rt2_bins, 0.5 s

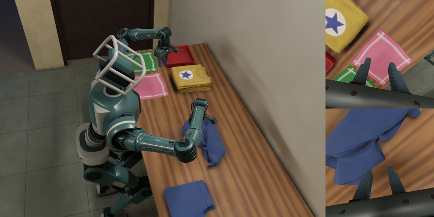R 434 -169 124, 5 3 -100, -51 -86 -5, 33. L 368 308 231, 0 1 -100, -87 -50 -1, 38. Base. Camera -81 -1158 1384, 21 67 -71, 97 -26 5

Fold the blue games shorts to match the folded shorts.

0 119 168 98 130 128 97 178 128 128 128 128 128 128 166 128 128 128
